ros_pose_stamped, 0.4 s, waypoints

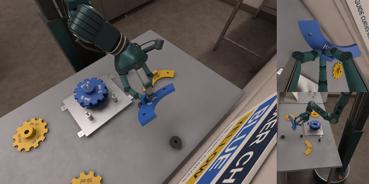R 499 -34 189, 70 -6 -71, 23 -93 30, 9, tips 0 -12 150, 11 7 151, -12 7 151. Base. Camera 663 -193 575, -42 32 -85, 65 76 -3
pose: {position: {x: 0.4987, y: -0.0336, z: 0.1892}, orientation: {x: 0.910, y: 0.165, z: 0.368, w: 0.098}}
gripper: {position: 0.0087}
thumb: {thumb_x: 0.0000, thumb_y: -0.0116, thumb_z: 0.1503}
index: {index_x: 0.0114, index_y: 0.0066, index_z: 0.1513}
middle: {middle_x: -0.0115, middle_y: 0.0066, middle_z: 0.1515}
base: {forward: 0.0000, left: 0.0000, turn_left: 0.000}

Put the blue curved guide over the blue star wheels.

pose: {position: {x: 0.4794, y: -0.0541, z: 0.2003}, orientation: {x: 0.786, y: 0.413, z: 0.374, w: 0.267}}
gripper: {position: 0.0284}
thumb: {thumb_x: 0.0000, thumb_y: 0.0137, thumb_z: 0.1336}
index: {index_x: -0.0228, index_y: -0.0133, index_z: 0.1210}
middle: {middle_x: 0.0228, middle_y: -0.0133, middle_z: 0.1211}
base: {forward: 0.0001, left: 0.0000, turn_left: 0.000}
